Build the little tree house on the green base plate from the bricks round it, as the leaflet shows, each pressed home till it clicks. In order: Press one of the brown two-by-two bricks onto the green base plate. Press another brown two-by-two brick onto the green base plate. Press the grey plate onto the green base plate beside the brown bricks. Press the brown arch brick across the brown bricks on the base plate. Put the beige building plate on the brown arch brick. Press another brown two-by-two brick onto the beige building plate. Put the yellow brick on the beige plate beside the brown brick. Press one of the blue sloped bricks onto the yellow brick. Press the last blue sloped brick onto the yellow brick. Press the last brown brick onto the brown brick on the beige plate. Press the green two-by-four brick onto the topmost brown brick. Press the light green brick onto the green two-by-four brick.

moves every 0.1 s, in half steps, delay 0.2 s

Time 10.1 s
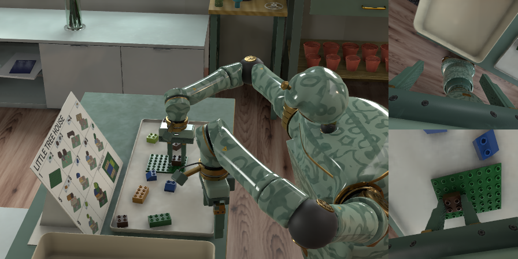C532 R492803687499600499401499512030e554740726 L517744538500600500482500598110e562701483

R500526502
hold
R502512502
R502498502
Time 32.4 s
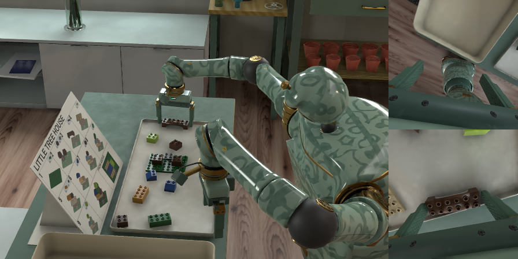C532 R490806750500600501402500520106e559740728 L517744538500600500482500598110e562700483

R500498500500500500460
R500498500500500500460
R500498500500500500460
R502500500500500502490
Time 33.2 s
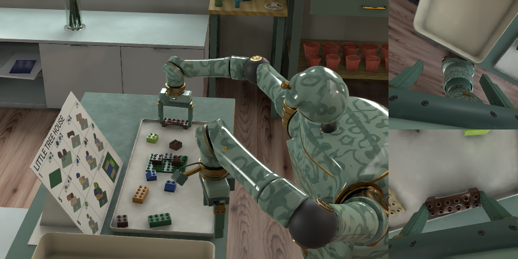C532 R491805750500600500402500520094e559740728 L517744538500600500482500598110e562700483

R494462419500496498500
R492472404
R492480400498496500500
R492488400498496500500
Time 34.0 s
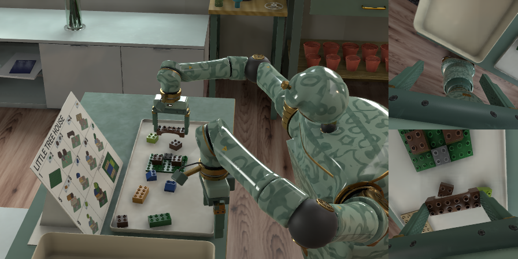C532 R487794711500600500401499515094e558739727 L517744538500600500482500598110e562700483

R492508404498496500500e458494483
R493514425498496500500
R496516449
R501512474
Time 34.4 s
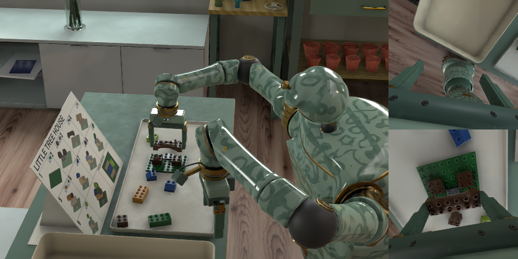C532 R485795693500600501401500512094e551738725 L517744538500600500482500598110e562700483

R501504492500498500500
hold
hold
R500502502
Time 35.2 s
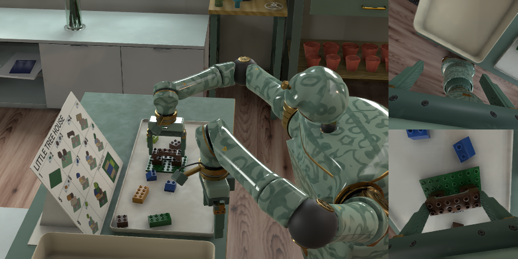C532 R484798688500600500401500511094e548739723 L517744538500600500482500598110e562701483

R504500500
R500500502
R498500502
R498500500
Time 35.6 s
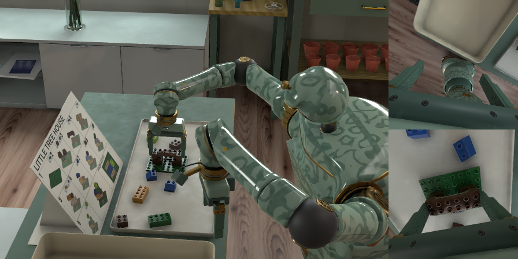C532 R485799688500600500401500511094e548739723 L517744538500600500482500598110e562700483

R498500496
R500500496
R504502498
hold
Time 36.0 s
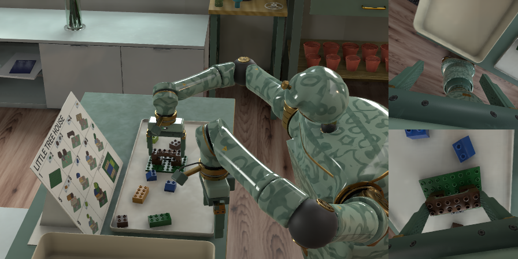C532 R484799688500600501401500511094e548739723 L517744538500600500482500598110e562700483

R502506500
R500518502
R500528502
R500528502
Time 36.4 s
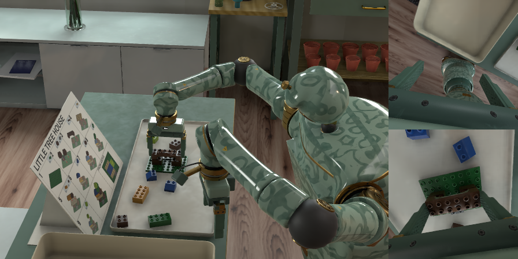C532 R484799688500600500401500511094e548739723 L517744538500600500482500598110e562700483

hold
R502512502
R502498502
R502496502
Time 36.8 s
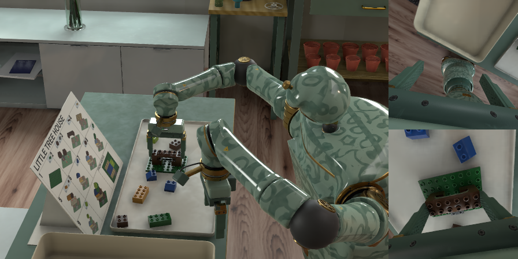C532 R484800688500600500401500511094e548739723 L517744538500600500482500598110e562701483

hold
hold
R500496500
hold
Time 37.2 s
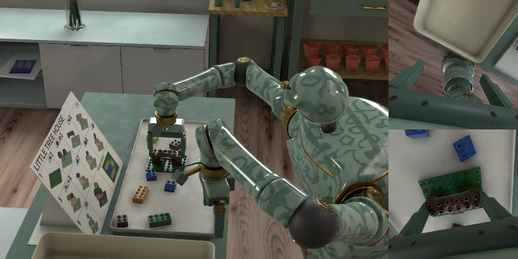C532 R484799688500600500401500511094e548739723 L517744538500600500482500598110e562701483

R500500498
R500502498500500500516
R502502500
hold
hold
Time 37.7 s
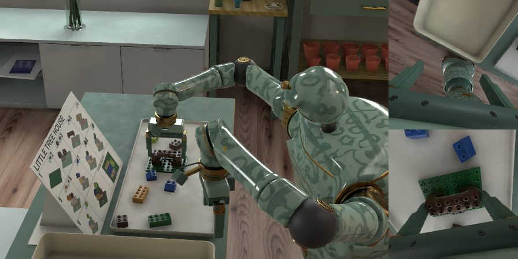C532 R484799688500600500401500511110e548739723 L517744538500600500482500598110e562700483

R500496500500502500500
R504480502500510500500
R507462507500518500500
R514458516500526500500
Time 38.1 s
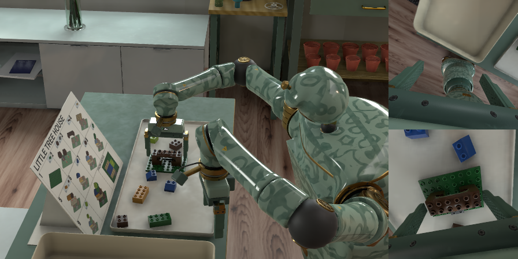C532 R484799688500600500401500513110e548739723 L517744538500600500482500598110e562700483

R523466525500532500500
R530476532500534500500
R532484534500536500500
R534490536500536500500
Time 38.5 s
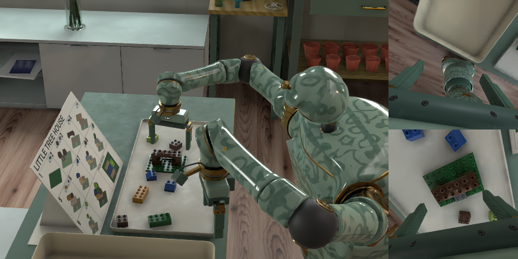C532 R489790694500600500407499536110e554738726 L517744538500600500482500598110e562700483

R534492538500534500500
R534496538500534500500
R534500536500534498500
R536502537500534498500
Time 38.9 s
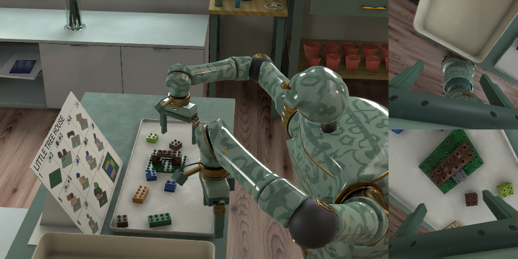C532 R495789701499600500418499557110e561738729 L517744538500600500482500598110e562701483

R534504538500534500500
R534504538500534500500
R534506536500534500500
R534508536500534500500e539512507
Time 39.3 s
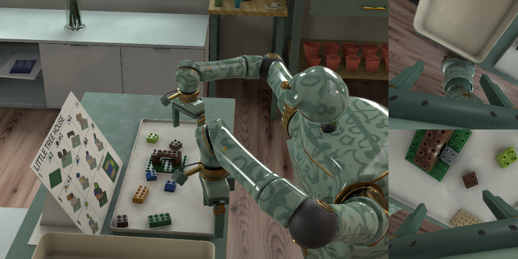C532 R502789709499600500436499577110e571739731 L517744538500600500482500598110e562701483

R534508538500534500500
R534508538500536500500
R534510536500536498500
R532512536500534498500
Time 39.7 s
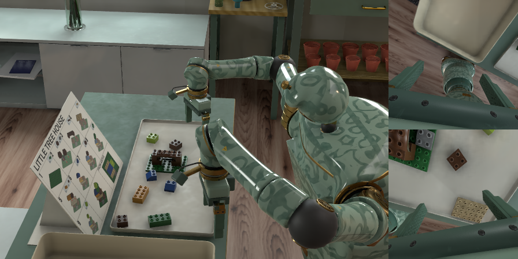C532 R510791718499600500459500591110e580741732 L517744538500600500482500598110e562700483

R532514536500534500500
R532516536500534500500
R530518534500534500500
R527522529500532500500
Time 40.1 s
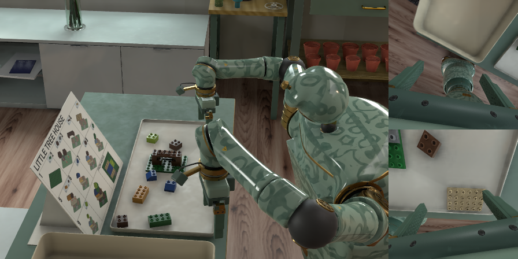C532 R517794726500600500484500599110e588742732 L517744538500600500482500598110e562700483

R521524525500528500500e521518496
R514516514500518500500e512512497
Re506504499
hold
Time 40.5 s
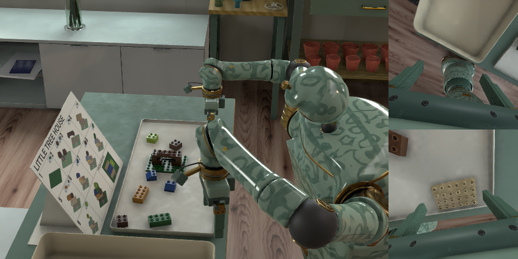C532 R522799732500600500507500600110e595745731 L517744538500600500482500598110e562701483

hold
R500504500
R500510502
R498524502
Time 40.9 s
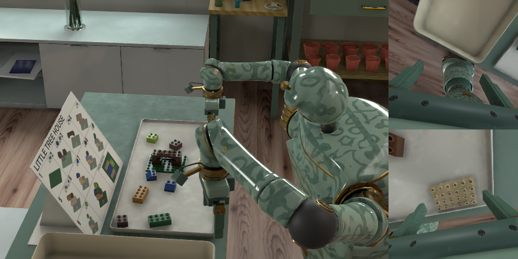C532 R522799732500600500508500600110e595745731 L517744538500600500482500598110e562701483

R500536500
R500528500
R500514500
hold
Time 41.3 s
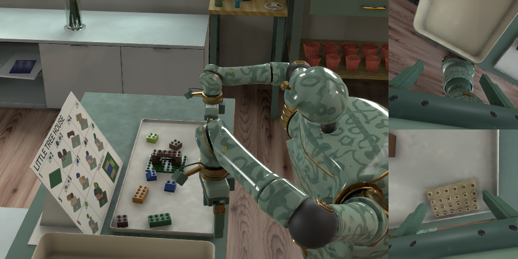C532 R522805733500600500508500600110e595746731 L517744538500600500482500598110e562701483

R502502500
R502500500500500500460
R502500500500500500460
R500498500500500500460
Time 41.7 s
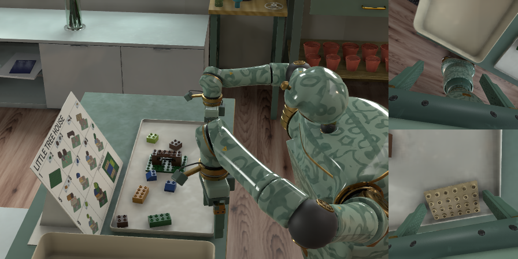C532 R522807733500600500508500600109e595746731 L517744538500600500482500598110e562701483

R500498500500500500490
R500496498500498500490
R498480496502490500490
R493464491502482500500
R486464480500474500500
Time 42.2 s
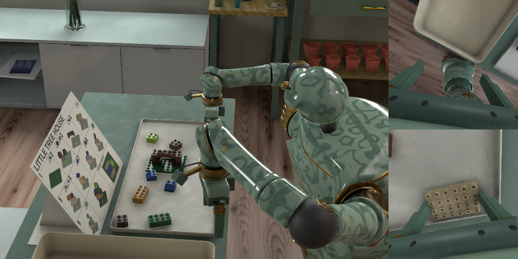C532 R522806733500600500507500600094e595746731 L517744538500600500482500598110e562701483

R477470473500468500500
R474474469500466500500e473496503
R472478466500464500500
R470482464500464500500
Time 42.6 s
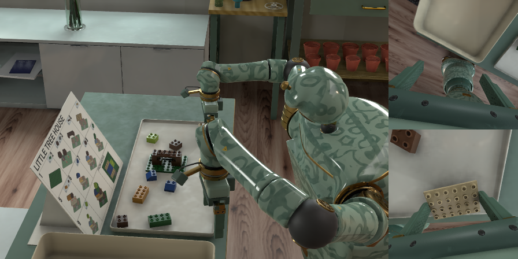C532 R518799728500600501485499599094e590743732 L517744538500600500482500598110e562701483

R470484464500466500500
R472486464498466500500
R470488464498466500500
R468488464500466500500
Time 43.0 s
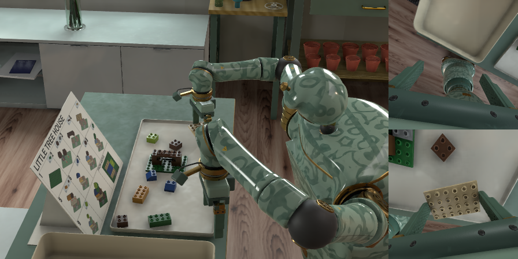C532 R512795721500600501462499593094e584742732 L517744538500600500482500598110e562701483

R470490464500466502500
R470492464500466502500
R468492464500466500500
R468492464500466500500
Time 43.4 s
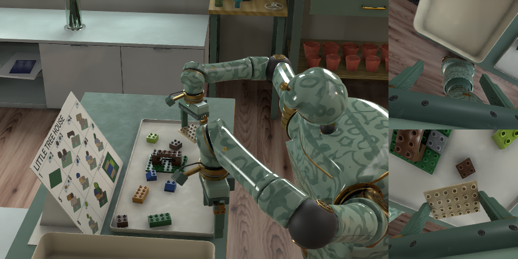C532 R505793713500600500439500580094e576740732 L517744538500600500482500598110e562701483

R470492464500466500500
R470494464500466500500
R468496464500466502500
R468496462500466502500e459490489
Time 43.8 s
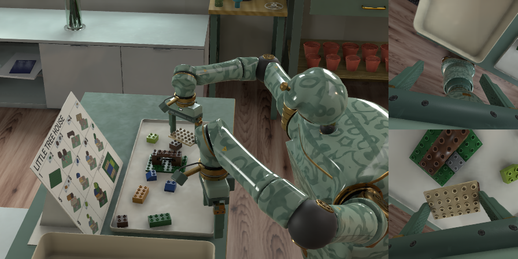C532 R497791704500600500419500558094e564740729 L517744538500600500482500598110e562701483

R470496462500466500500e459490487
R470498464500466500500e458490485
R468504464500466502500
R472508468500468502500
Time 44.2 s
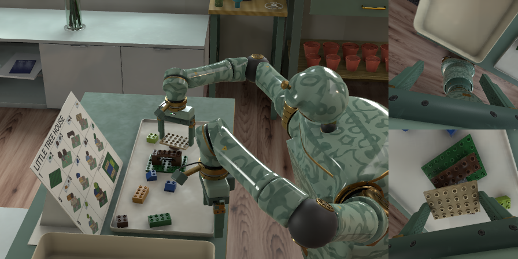C532 R491791695500600500406500535094e555738726 L517744538500600500482500598110e562700483

R479514473500470500500
R488508484500482500500
R497502496
hold
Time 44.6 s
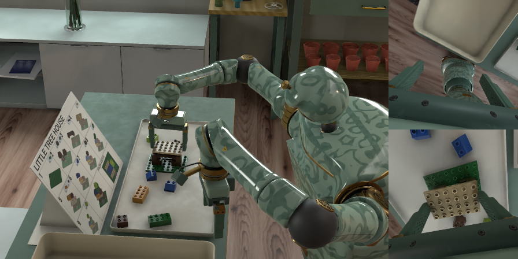C532 R485793689500600500401500514094e549738724 L517744538500600500482500598110e562700483

hold
hold
hold
R500502498
R498506496
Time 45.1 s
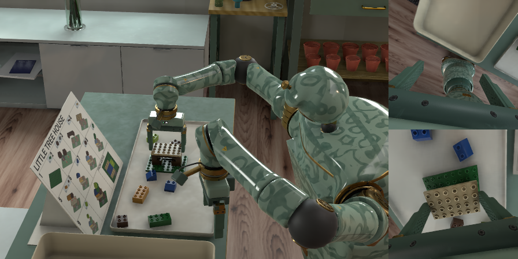C532 R484794688500600500401500511094e548738723 L517744538500600500482500598110e562700483

R498506498
R500504500
R504502500
hold
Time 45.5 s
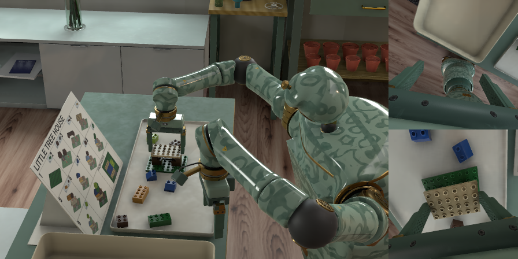C532 R484795688500600500401500512094e548738723 L517744538500600500482500598110e562700483

R502500502
R498500502
R498500500
R498500496
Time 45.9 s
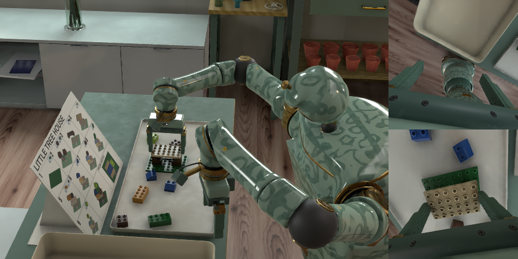C532 R484795688500600500401500512094e548738723 L517744538500600500482500598110e562700483

R502500496
R504500498
R504502500
R502506502
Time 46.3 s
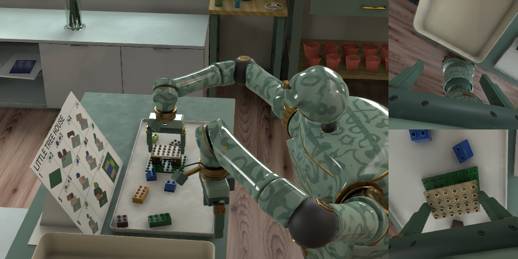C532 R484795688500600500401500512094e548738723 L517744538500600500482500598110e562700483

R502520502
R500534502
R500538502
R502532502
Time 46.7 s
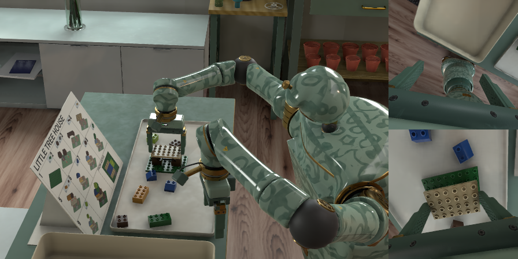C532 R484796688499600500401499512095e548738723 L518744538499600500482499598110e562700483

R502516502
R502500502
R502496502
hold
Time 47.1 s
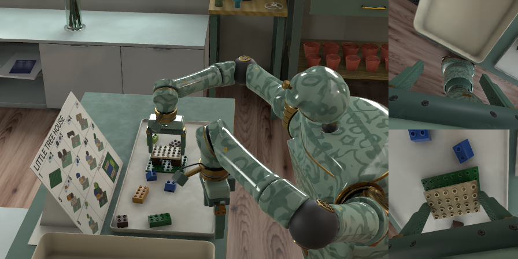C532 R484796688500600500401500512094e548738723 L517744538500600500482500598110e562701483

hold
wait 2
R500500500
R500502500500500500515
hold
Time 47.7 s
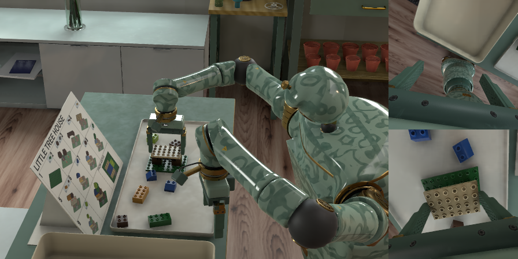C532 R484796688500600500401500512094e548738723 L517744538500600500482500598110e562700483

hold
hold
R500496498
R499480492500498500500
R494466479500496500500
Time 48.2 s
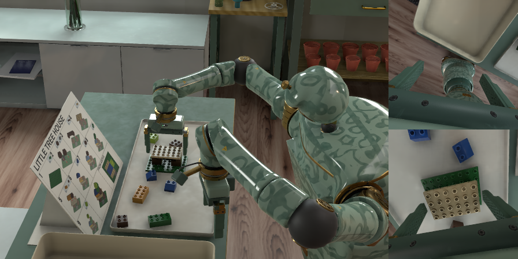C532 R484796688500600500401500512109e548738723 L517744538500600500482500598110e562700483

R482468451500494500500
R471478426500492500500
R464486413500490500500
R465494409500490500460e436488450
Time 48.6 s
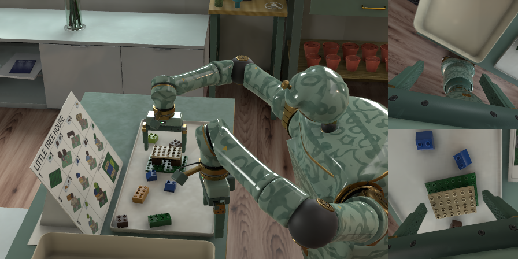C532 R482791682500600500400500509109e544737721 L517744538500600500482500598110e562700483

R465500409500492500460
R464502411500492502460
R464506411500490502468
R465508409500490502500
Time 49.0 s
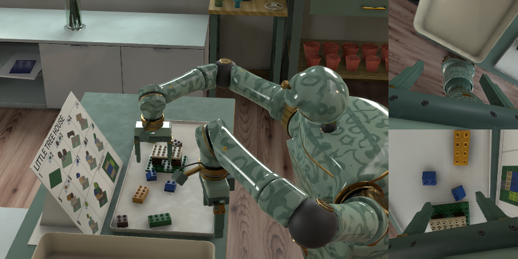C532 R473789660500600501400500501066e526735706 L517744538500600500482500598110e562700483

R465508409500490500500
R464510411498490500500
R464514411498492502500
R464516411500492502500
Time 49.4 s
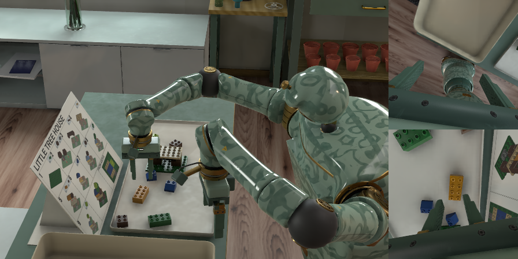C532 R466791642500600501400500495038e517735694 L517744538500600500482500598110e562700483

R464518413500490502500
R466520417500490502500
R474524434500492502500
R481522455
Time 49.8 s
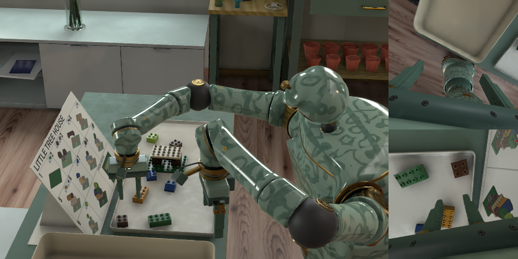C532 R458795620500600500401500487038e508737669 L517744538500600500482500598110e562700483

R491514479500498502500
hold
hold
hold
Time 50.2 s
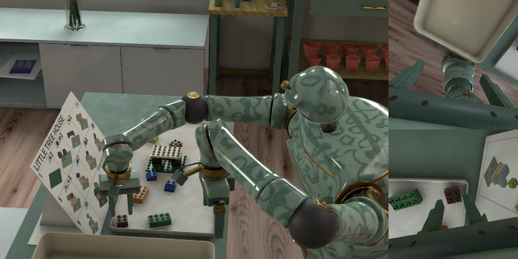C532 R454799612500600501401500484038e507739662 L517744538500600500482500598110e562700483

R502502500
R502506500
R502516500
R500524500
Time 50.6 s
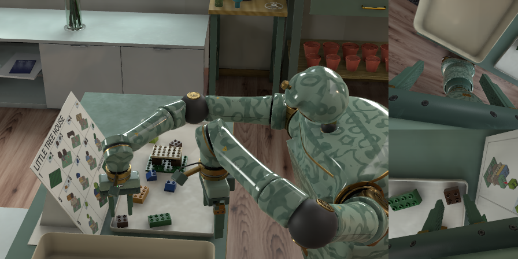C532 R454799612499600500401499484038e507739662 L517744538500600500482500598110e562700483

R500522500
R502512500
R502504500
hold
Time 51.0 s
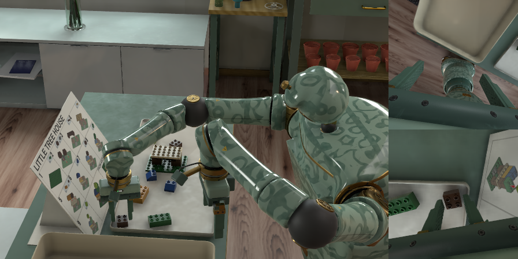C532 R454804612499600500401500484038e507742662 L517744538500600500482500598110e562700483

hold
R502498500498500500462
hold
hold
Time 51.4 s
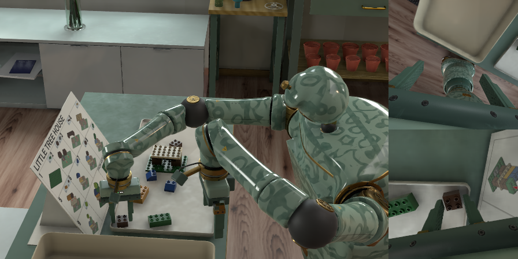C532 R454805612499600500401499484031e507742662 L517744538500600500482500598110e562700483

hold
R500496502
R503478508502502500500
R508460521502504500500
R516454548500506500500
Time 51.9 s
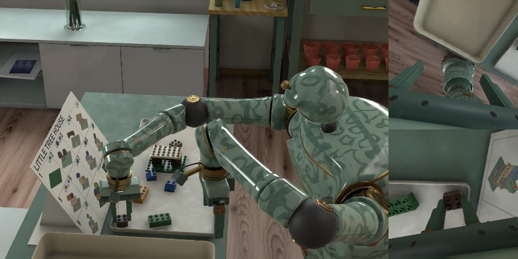C532 R454804612500600500401500484030e507742662 L517744538500600500482500598110e562700483

R523460575500508500500
R528468588500510498500
R529472590500510498500
R529478592500508498500
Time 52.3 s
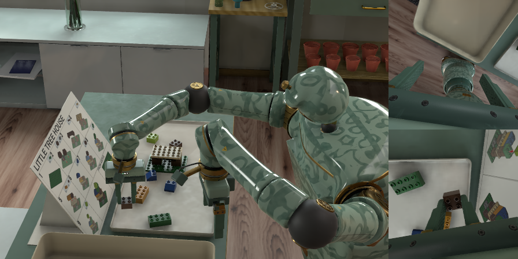C532 R458794627499600500401499490030e510736678 L517744538500600500482500598110e562700483

R529480592500508498500
R529484592500510498500
R529486592500510500500
R529486594500510500500
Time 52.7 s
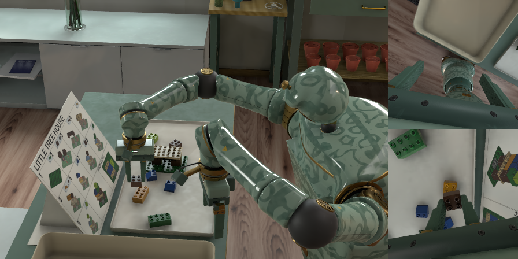C532 R464790644499600500400499496030e516734692 L517744538500600500482500598110e562700483

R529488594500508498500
R527492592500508498500
R527494592500510500500
R527496590502510500500
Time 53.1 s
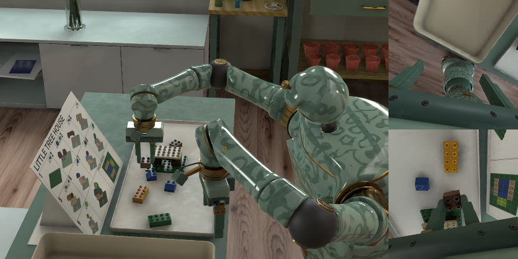C532 R470788665500600500400500503030e527733707 L517744538500600500482500598110e562700483

R528500588502508500500
R522508569500506500500
R514512548500506498500
R507508525
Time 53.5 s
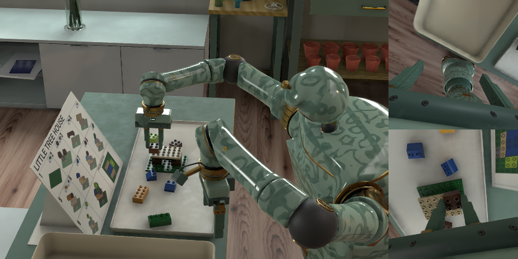C532 R475788685499600500400499509030e539734717 L517744538500600500482500598110e562700483

R503502506
R502500500
hold
hold
